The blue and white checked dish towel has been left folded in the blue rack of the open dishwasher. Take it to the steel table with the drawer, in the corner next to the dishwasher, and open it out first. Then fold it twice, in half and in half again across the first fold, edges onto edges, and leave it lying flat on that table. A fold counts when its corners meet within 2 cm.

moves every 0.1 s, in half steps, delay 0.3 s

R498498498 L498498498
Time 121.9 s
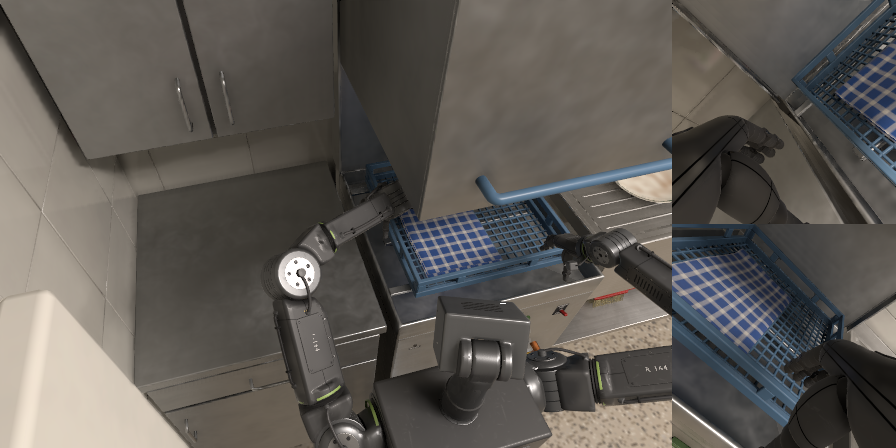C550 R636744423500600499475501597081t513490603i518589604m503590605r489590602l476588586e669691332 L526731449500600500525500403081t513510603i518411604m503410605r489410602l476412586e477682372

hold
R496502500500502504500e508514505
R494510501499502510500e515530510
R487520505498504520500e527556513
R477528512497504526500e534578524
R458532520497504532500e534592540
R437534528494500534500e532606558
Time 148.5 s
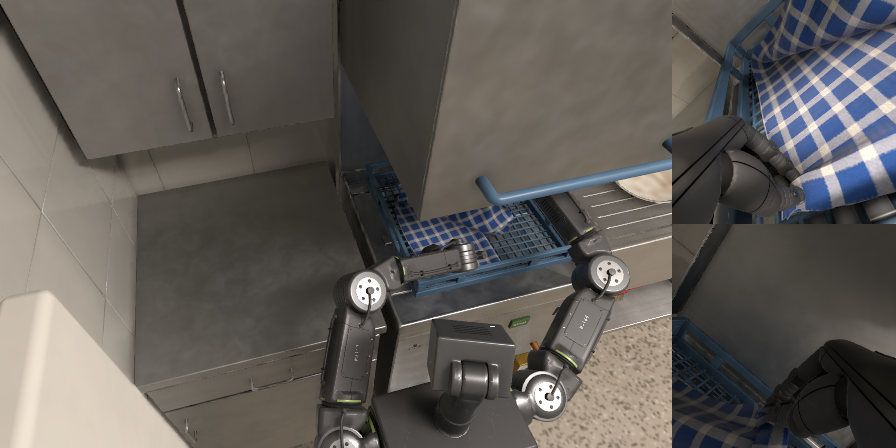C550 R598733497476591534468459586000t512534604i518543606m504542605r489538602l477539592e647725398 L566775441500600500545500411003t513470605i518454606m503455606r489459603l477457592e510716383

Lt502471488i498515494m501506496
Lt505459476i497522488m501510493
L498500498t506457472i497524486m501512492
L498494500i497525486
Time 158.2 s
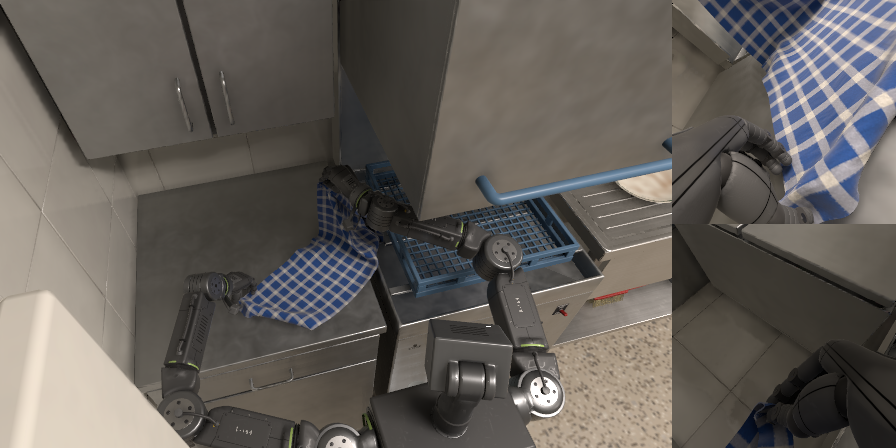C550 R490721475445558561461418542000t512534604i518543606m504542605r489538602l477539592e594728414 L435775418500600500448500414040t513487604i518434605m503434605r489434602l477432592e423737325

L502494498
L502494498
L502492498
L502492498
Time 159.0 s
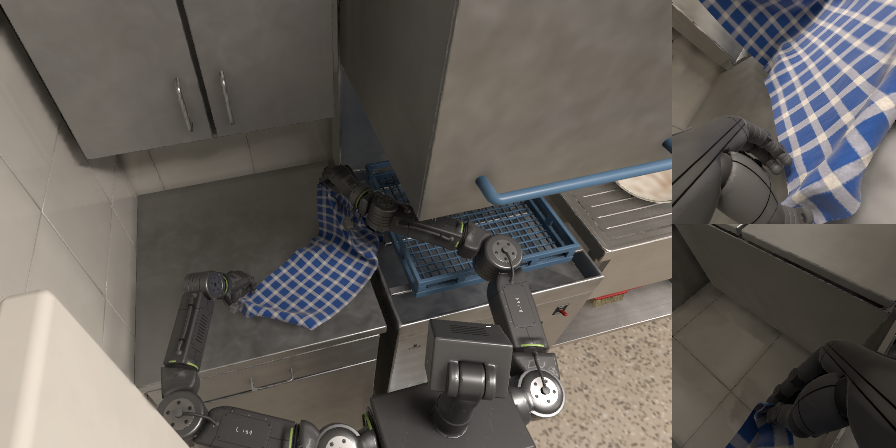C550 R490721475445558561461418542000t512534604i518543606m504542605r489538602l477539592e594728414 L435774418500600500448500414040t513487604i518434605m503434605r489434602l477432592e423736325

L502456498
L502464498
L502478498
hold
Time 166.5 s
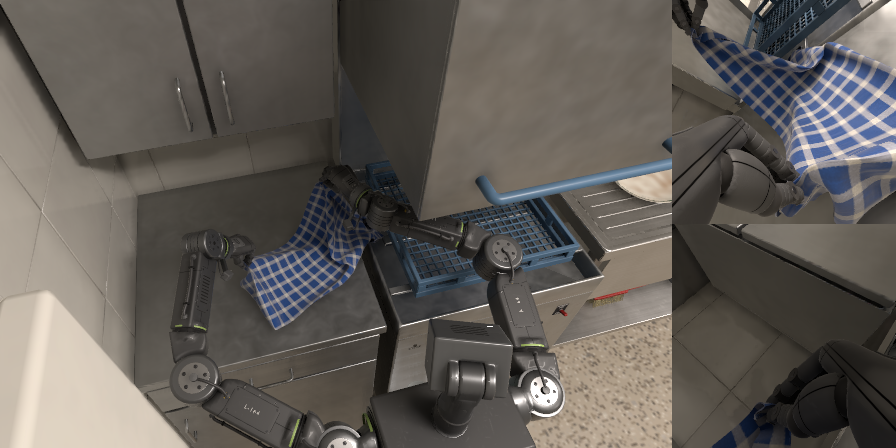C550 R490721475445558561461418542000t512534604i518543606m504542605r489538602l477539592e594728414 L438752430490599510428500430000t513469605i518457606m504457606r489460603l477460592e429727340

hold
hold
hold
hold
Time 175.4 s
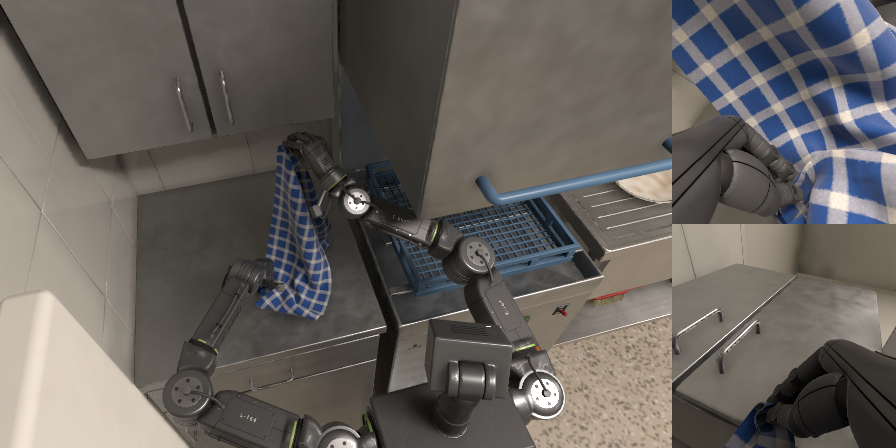C550 R472675458425509566493400506000t512535604i518543606m504542605r489538602l477539592e574720407 L451773428500600500488500401000t513469605i518457606m504457606r489460603l477460592e426731333

R503492494e498494496 L498494498i498481498r502490498l503484497
R503492494e501488494 Lt500511499i499492498r502493498l502493498
R505490492502500502500e501488494 L498494498t500502500i499497500m500499500l501495499
R505486490e496490496 L494490495500500496500
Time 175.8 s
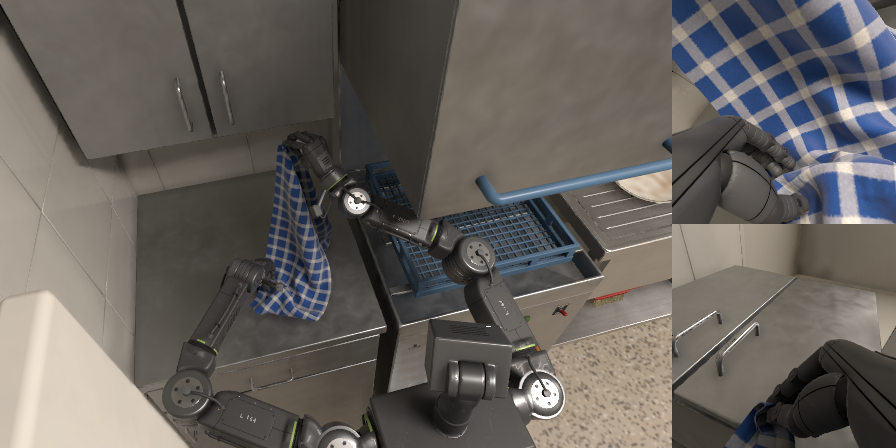C550 R472674457425508565494400505000t512535604i518543606m504542605r489538602l477539592e574720407 L451773428500600500487500401039t513485605i519434607m503433606r488433604l475433594e426731333

R503484486504498504500e499490494 L487484493499500492500
R501474476505498509500e493484491 L473474485498498482500
R498466466509500511500e492478485 L460464478497494474500
R496458457511500513500e488476483 L451458473498492464500
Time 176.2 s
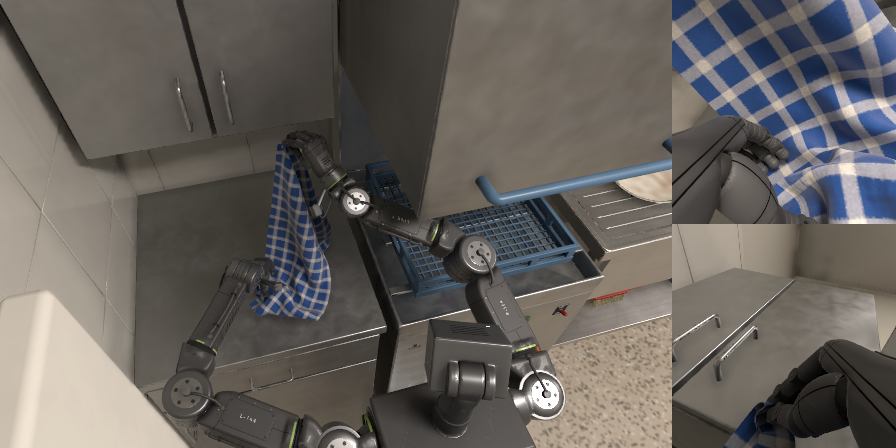C550 R472672457424507565495400505000t512535604i518543606m504542605r489538602l477539592e574717406 L449772428502600500487500401056t513495605i518427606m503427605r489427602l476425592e426731332

R497454453513500513500e486480484 L447458468498492460500
R499454456513500513500e483486486 L451464469498490458500
R500456460511500513500 L457470467498490458500
R500460462509502513500 L461478468499488456500
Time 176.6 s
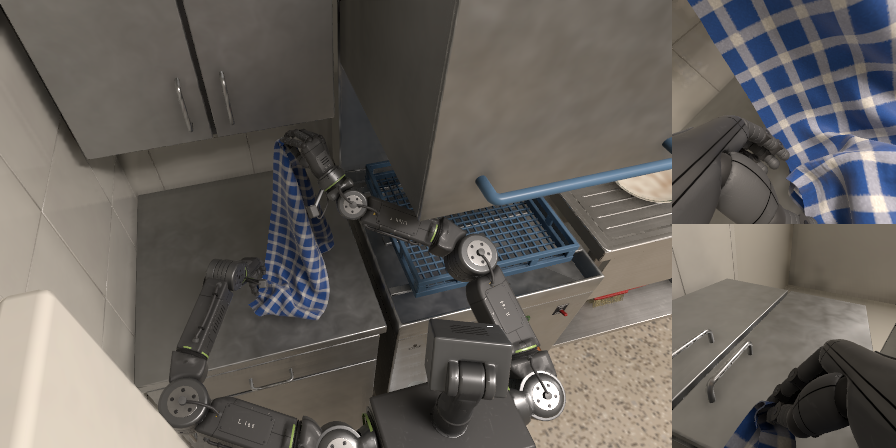C550 R471666451424499565501400499000t512535604i518543606m504542605r489538602l477539592e573713403 L443766424518598499490501400055t513495605i518427606m503427605r490426602l476425592e424733327

R498460462509502511500e482484480 L465482466499490456500
R498460462509502511500e482476476 L467484466499488456500
R500460462509500511500e482478478 L469484467500488458500
R500462462509500511500e482484480 L469486467500488458500
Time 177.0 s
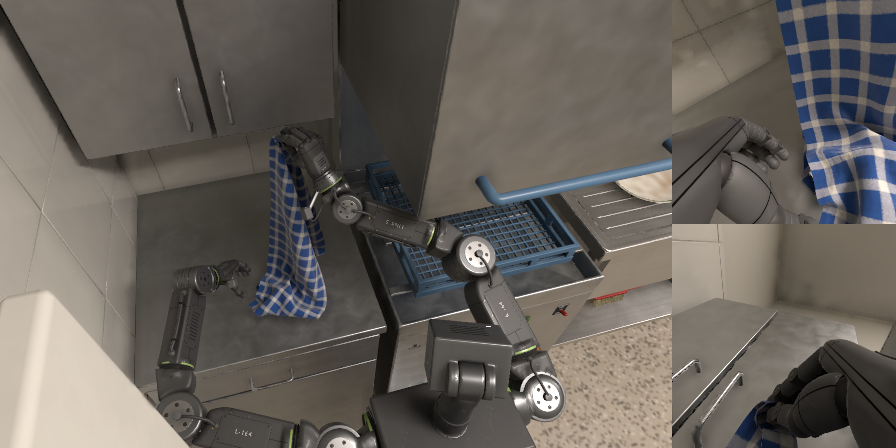C550 R470659444425489565509401493000t512535604i518543606m504542605r489538602l477539592e570710401 L436761419544590500497502400055t513495605i517427606m503427605r490426602l476425592e423736322

R500466466507500509500 L471488469500490462500
R501472472507502509500 L478490476499492470500
R502480480 L486492482500496478500
L495494491499498488500
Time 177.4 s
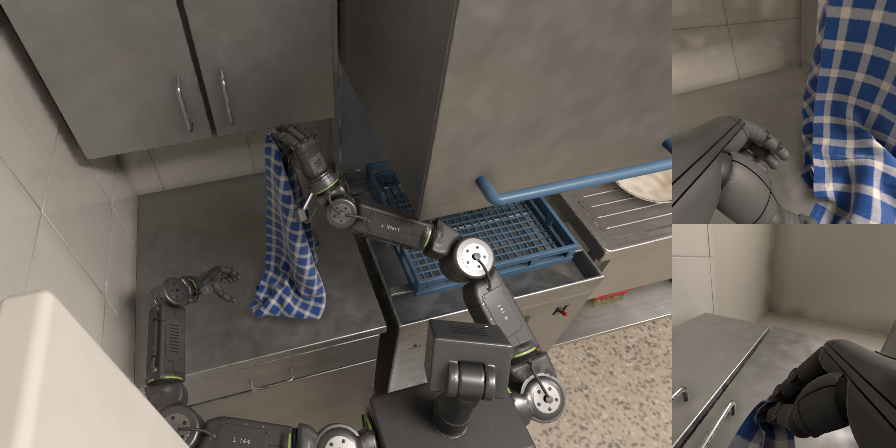C550 R469652438426481565515402488000t512535604i518543606m504542605r489538602l477539592e568707397 L430758413565576504504501400055t513495605i517427606m503427605r490426602l476425592e422739317

R505494494
L502498498
hold
hold
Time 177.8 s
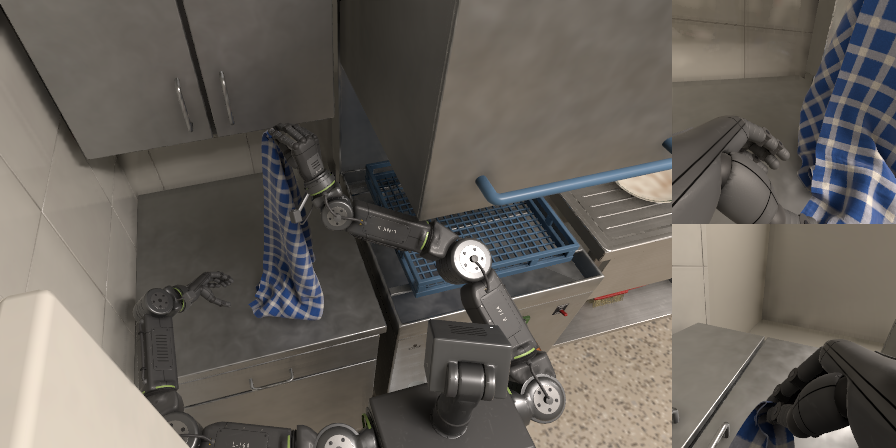C550 R469649435427478565517403486000t512535604i518543606m504542605r489538602l477539592e567706396 L428757411574567506507500400055t513495605i517427606m503427605r490426602l476425592e422740316

hold
hold
hold
hold
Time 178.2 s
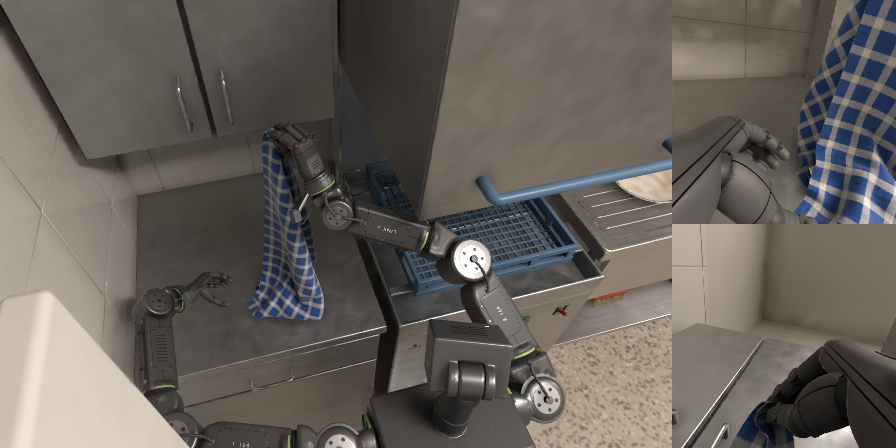C550 R469648435427478565517403486000t512535604i518543606m504542605r489538602l477539592e567706396 L428757411574567505507500400055t513495605i517427606m503427605r490426602l476425592e422740316

hold
hold
hold
hold
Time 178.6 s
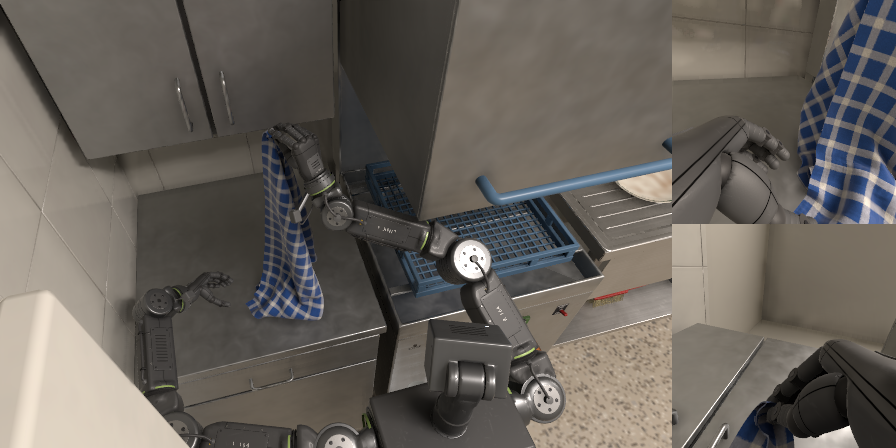C550 R469648435427478565517403486000t512535604i518543606m504542605r489538602l477539592e567706396 L428757411574567505507500400055t513495605i517427606m503427605r490426602l476425592e422740316

hold
L504498498498496502500i500499500m500501500r500501500l501501500
L504500500494492503500t500496500i500503500m500505500r500505500l501505500
L506502503485484506500
R506498497 L508504503479478508500l500503500
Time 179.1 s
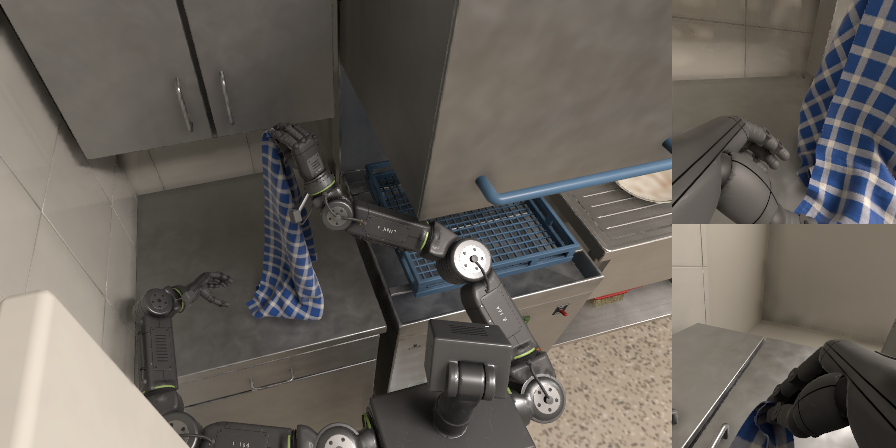C550 R469648435427478565517403486000t512535604i518543606m504542605r489538602l477539592e567706396 L428757411574567506508500400055t513495605i517427606m503427605r490427602l477425592e422740316

L508504503473472509500t500497500i500503500
L510506505471470511500t500492499i500504499m500503499
L510506505471470511500t500499500i500500499m501500500
L510506505470470513500i500501500m500499500
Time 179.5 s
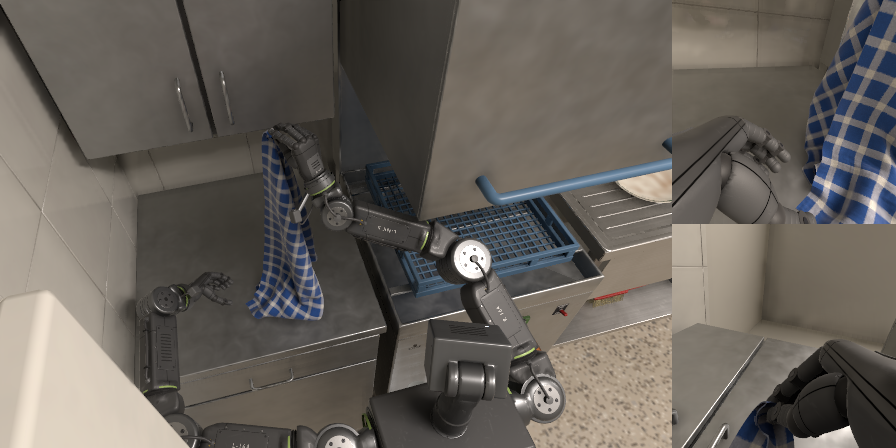C550 R469648435427478565517403486000t512535604i518543606m504542605r489538602l477539592e567706396 L428758412571570506520489403047t513491605i517430606m503432605r490431602l477430592e422739315

L508506505470468513500
L507506507470468513500i500501500
L507506507470468513500
L509506507471468511500e507470529
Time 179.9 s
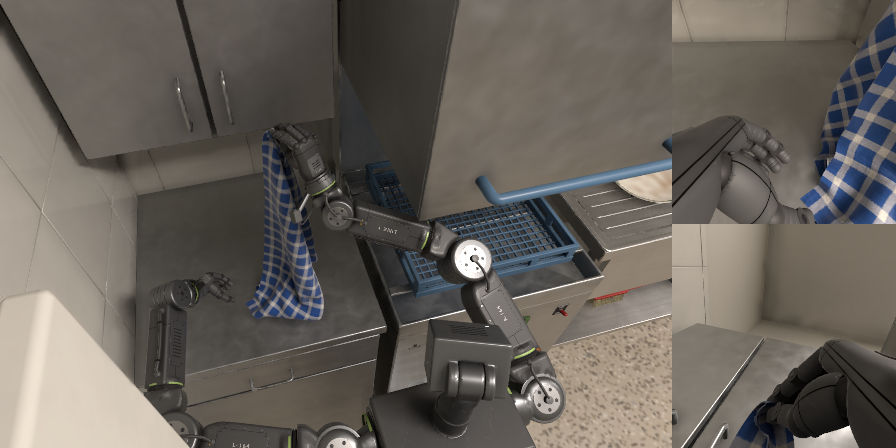C550 R469648435427478565517403486000t512535604i518543606m504542605r489538602l477539592e567706396 L429760413565576506538474411045t513489605i517432605m503432605r490431602l477430592e422737317

L509506507471468511500e508468535
L508506505470470513500
L508506505470470513500
L508506505473472511500e512468535
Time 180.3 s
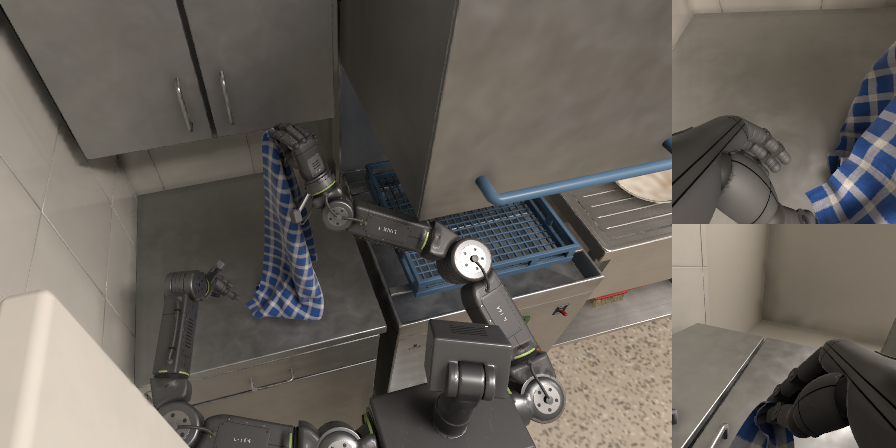C550 R469649435427478565517403486000t512535604i518543606m504542605r489538602l477539592e567706396 L430761414558581503557462427045t513489605i517432605m503432605r490431602l477430592e423733321

L508504505479478508500e513468532
L506500503485484506500e511470525
L504500500492492503500
hold
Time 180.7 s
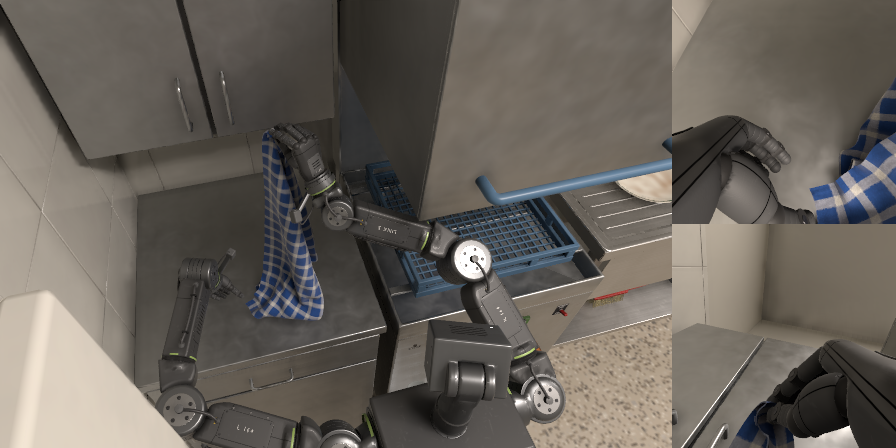C550 R469648435427478565517403486000t512535604i518543606m504542605r489538602l477539592e567706396 L431763415553585499569456442045t513489605i517432605m503432605r490431602l477430592e425729325

hold
hold
hold
R505496494502502502500 L502496498502504500500
R505494488502504502500 L500496496506508499500
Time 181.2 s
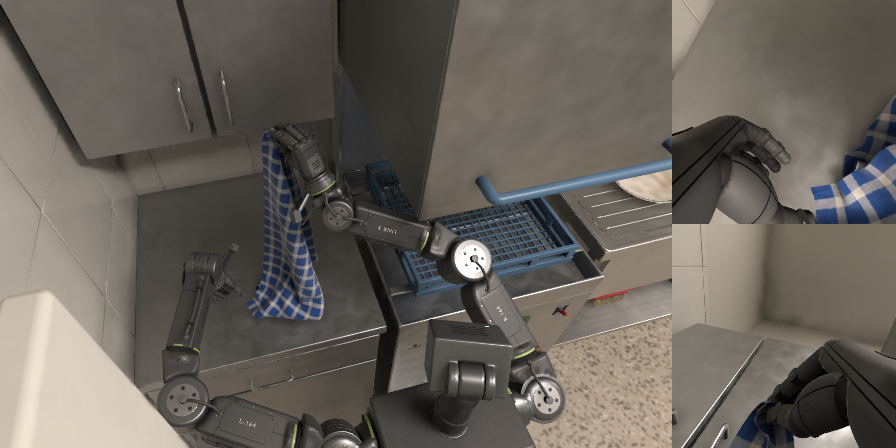C550 R469648435427478565517403486000t512535604i518543606m504542605r489538602l477539592e567706396 L431763415552586498573455448045t513489605i517432605m503432605r490431602l477430592e426726328

R506490479504508504500 L497494494512516497500e496502483
R507488469505512507500 L493494491517522496500
R508484463507516509500 L489492489521528494500
R508484461507518511500 L489492489525530493500
R508482461507518511500 L489492491525532493500
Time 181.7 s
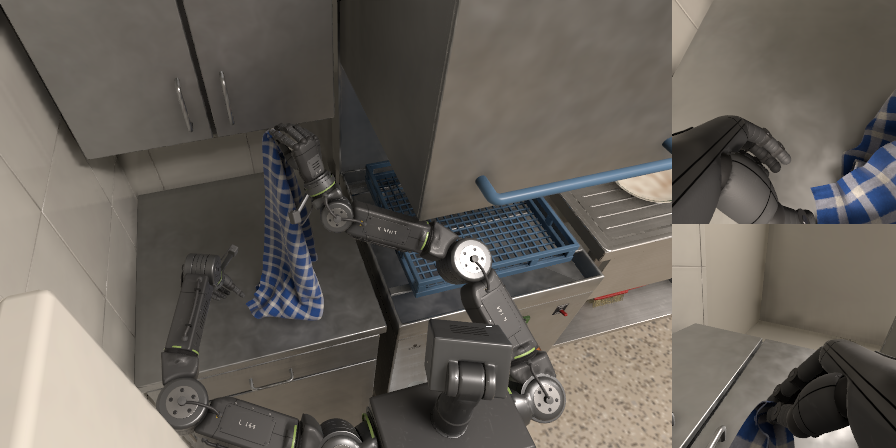C550 R469648434429476566518403485000t512535604i518543606m504542605r489538602l477539592e567706396 L430763415552585498570456444045t513489605i517432605m503432605r490431602l477430592e426726327

R510482463507518511500 L491494491525532491500
R512478465507516513500 L497494490523532490500
R512476467509514513500 L499494490523532488500
R512474467509512513500 L501494490522532486500
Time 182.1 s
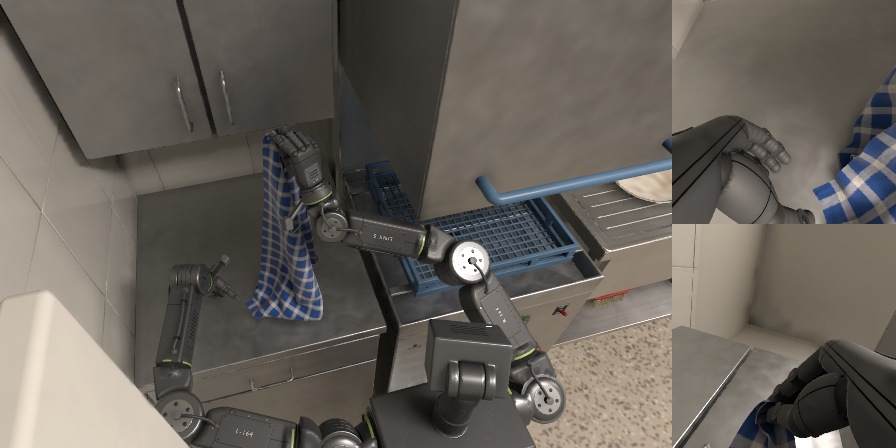C550 R470645427438469573522405478000t512535604i518543606m504542605r489538602l477539592e564704393 L428762414556583500555463425045t513489605i517432605m503432605r490431602l477430592e424730321

R510474467509512511500 L501494490522532484500
R509474469507510511500e479490474 L503494492520532486500
R509476473507510511500 L503496492518528486500
R510480479507508509500 L503496492513522489500
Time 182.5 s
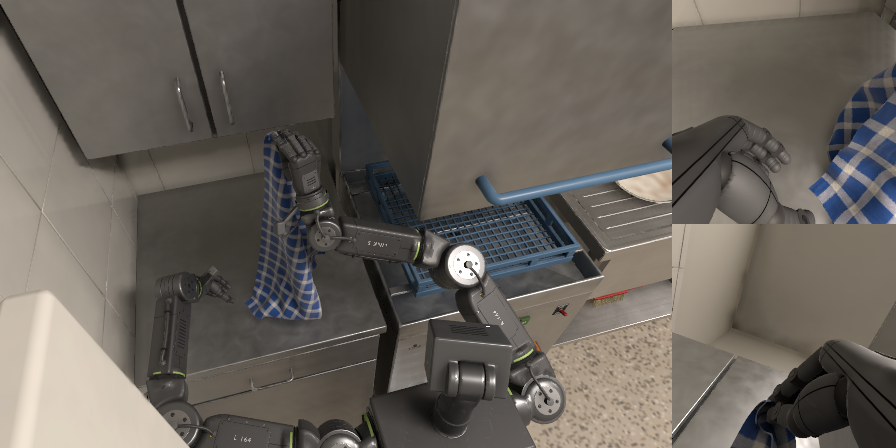C550 R472641421447462576526408472000t512535604i518543606m504542605r489538602l477539592e561703390 L428761412562578499536471411045t513489605i517432605m503432605r490431602l477430592e423734318

R508486485505506507500 L503496494511516493500
hold
hold
hold
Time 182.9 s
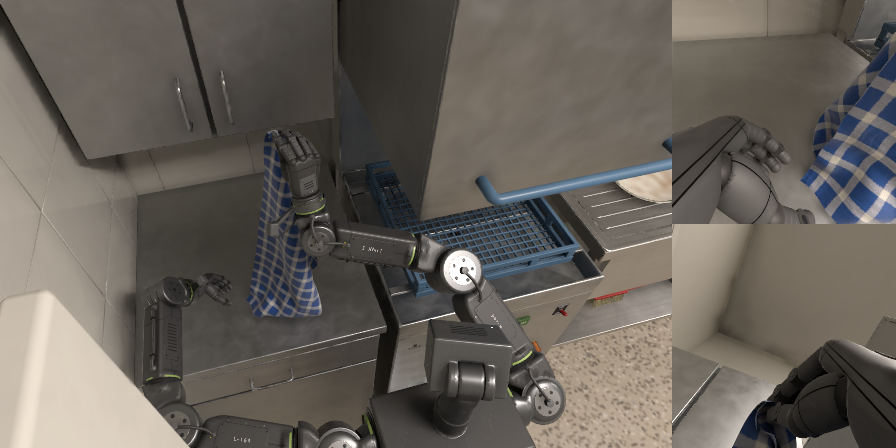C550 R473637417454456577530411467000t512535604i518543606m504542605r489538602l477539592e558701387 L428760411568574496519478404045t513489605i517432605m503432605r490431602l477430592e423735319

hold
hold
hold
hold
